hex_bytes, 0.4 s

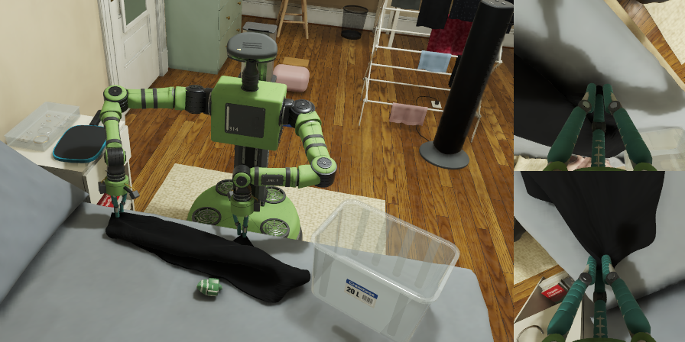R -443 1181 1329, -2 99 -16, -5 -17 -99, 10. L 22 1180 1252, 6 99 -15, 57 9 82, 14. Camera 1222, 4 58 81, 100 -6 0

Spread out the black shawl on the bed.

73475170D87E7FF8ABF146C69496E984F853B40F27
